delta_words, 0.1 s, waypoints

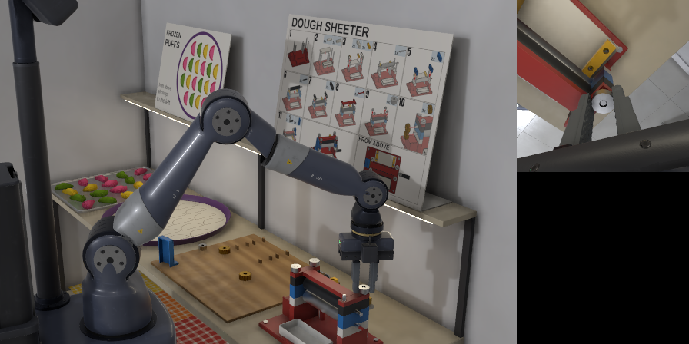R 229 709 1389, 0 100 0, 100 0 6, 24. Base. Camera 1669, 0 31 95, 100 0 0

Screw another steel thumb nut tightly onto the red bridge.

R right 0 cw 17 close 8 B501501500
